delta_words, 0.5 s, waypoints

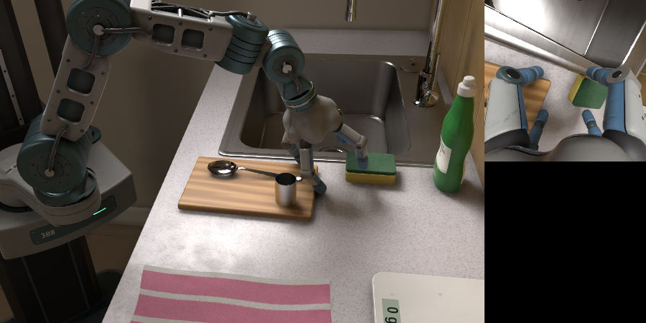R 150 611 855, 39 91 12, 81 -28 -51, 108, tips 0 -64 157, 63 0 158, 0 63 157, -63 0 158. Camera 1549, -2 58 82, 100 4 0

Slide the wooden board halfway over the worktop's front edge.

R left 2 down 1 near 8 cw 1 close 1t500500499m500500500r499500500
